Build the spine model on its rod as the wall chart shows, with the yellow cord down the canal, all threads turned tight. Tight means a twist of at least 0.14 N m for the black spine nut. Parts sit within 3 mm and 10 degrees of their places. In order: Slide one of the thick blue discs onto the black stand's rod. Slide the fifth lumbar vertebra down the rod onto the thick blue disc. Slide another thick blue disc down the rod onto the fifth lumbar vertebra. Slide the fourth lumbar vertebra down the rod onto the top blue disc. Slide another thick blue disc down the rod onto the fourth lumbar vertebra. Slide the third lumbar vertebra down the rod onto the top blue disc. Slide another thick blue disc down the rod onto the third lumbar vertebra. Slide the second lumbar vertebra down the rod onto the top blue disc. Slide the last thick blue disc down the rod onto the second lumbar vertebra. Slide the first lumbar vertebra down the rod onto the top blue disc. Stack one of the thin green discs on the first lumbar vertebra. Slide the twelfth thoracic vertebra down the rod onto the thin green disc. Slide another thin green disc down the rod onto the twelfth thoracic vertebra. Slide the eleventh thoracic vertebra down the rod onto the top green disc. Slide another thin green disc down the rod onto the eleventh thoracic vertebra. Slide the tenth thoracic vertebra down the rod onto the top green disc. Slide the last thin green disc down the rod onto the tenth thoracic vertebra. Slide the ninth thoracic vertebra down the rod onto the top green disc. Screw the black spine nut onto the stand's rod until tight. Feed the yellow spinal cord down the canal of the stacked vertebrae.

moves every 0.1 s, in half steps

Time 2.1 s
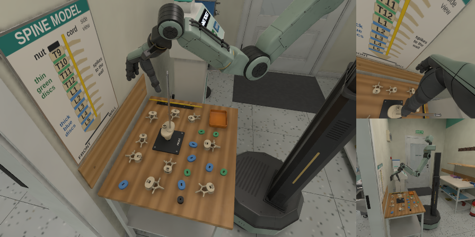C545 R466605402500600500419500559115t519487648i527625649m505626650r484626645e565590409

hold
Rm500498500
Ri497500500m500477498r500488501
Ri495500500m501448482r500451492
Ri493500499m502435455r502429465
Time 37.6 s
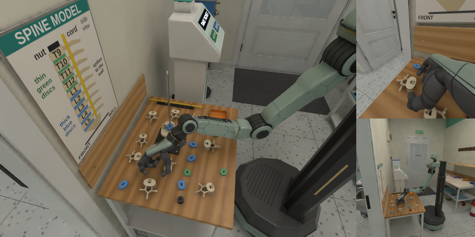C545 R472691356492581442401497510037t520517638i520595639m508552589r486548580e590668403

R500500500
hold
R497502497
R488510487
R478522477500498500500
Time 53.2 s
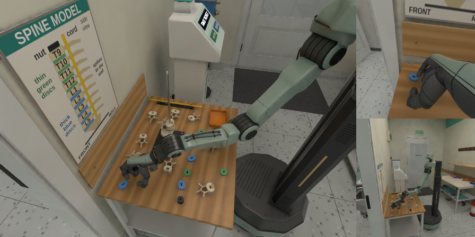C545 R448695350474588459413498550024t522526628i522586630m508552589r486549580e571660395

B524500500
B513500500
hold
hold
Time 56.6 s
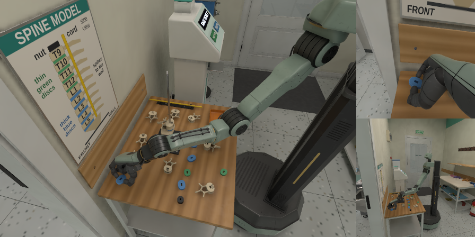C545 R437694351472588461416497554016t522531628i523580631m508553581r486550572e558651395

R500468500e500466500
R500462500e500464500
R500452500e500462500
R500450500e500462500
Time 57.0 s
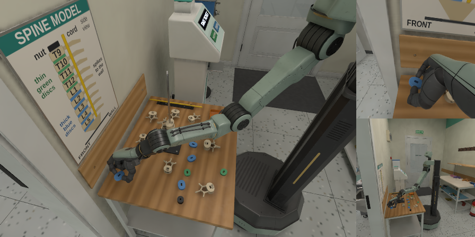C545 R436685351472588461416497554016t522531628i523580631m508553581r486550572e558643395

R501458501e500462500
R501464501e500462500
R500466500e500462500
R500462500e500462500
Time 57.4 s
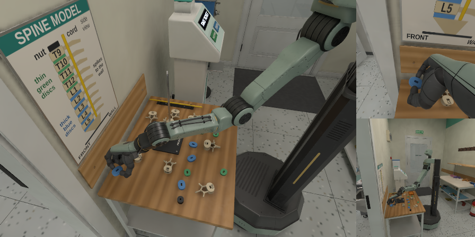C545 R436676351472588461416497554016t522531628i523580631m508553581r486550572e558635395

R500462500e500462500
R500464500e500462500
R500462500e500462500
R500460500e500462500
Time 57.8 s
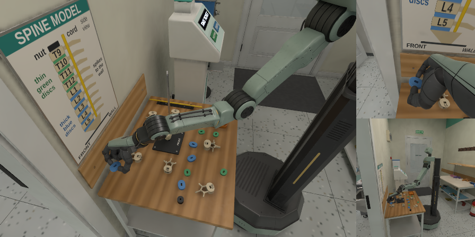C545 R436667351472588461416497554016t522531628i523580631m508553581r486550572e558626395

R501462501e500462500
R501460501e500460500
R500460500e500460500
R500462500e500462500
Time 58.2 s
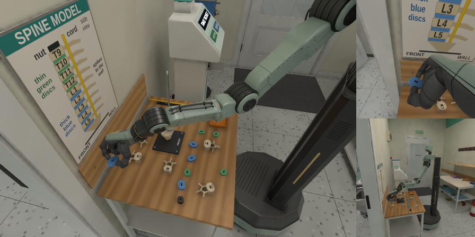C545 R436658351472588461416497554016t522531628i523580631m508553581r486550572e558617395

R500462500e500462500
R500462500e500462500
R500462500e500462500
R500462500e500462500
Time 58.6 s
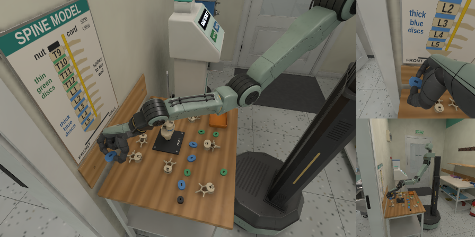C545 R436650351472588461416497554016t522531628i523580631m508553581r486550572e558609395

R500462500e500462500
R501462501e501462499
R501462501e501460499
R500460500e500460500
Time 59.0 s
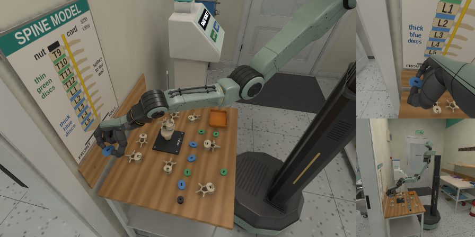C545 R436641351472588461416497554016t522531628i523580631m508553581r486550572e558600395

R500462500e500462500
R500464500e500462500
R500472500e501462499
R500480500e501472499
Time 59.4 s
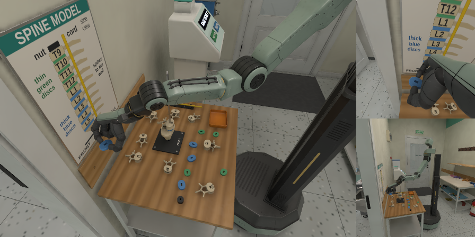C545 R436634351472588461416497554016t522531628i523580631m508553581r486550572e558591395

Re501486499
hold
R500498500
hold
hold
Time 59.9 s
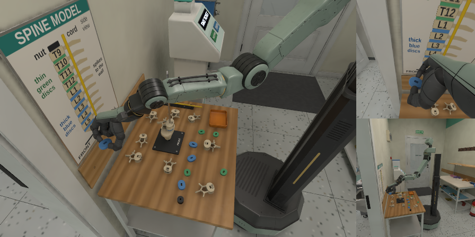C545 R436633351472588461416497554016t522531628i523580631m508553581r486550572e558590395

R503496503
R514486517500496500500
R526474533500492500500
R536464546500490500500
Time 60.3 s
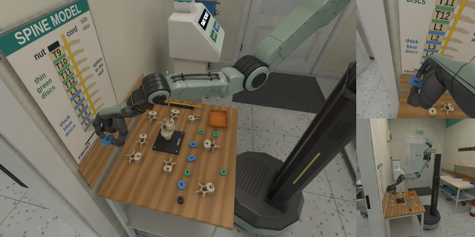C545 R439630354473588460415497552016t522531628i523580631m508553581r486550572e561594398

R541456555499486499500
R547452560500484497500t500501500i500496498m500500501r500500501
R551450565501482499500t500502500i501496498m500501500r500501500
R552450566499482499500m500500499r500500499
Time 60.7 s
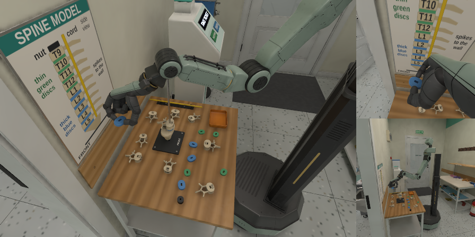C545 R450619367478588458409497542016t522531629i523579630m508553582r486550573e568603407

R555450569499482499500t500503500i500496499m500500498r500501498
R558450569500482497500t500503499m500500497r500500498
R558452569500482497500r500501498
R558454569500482497500i501496499
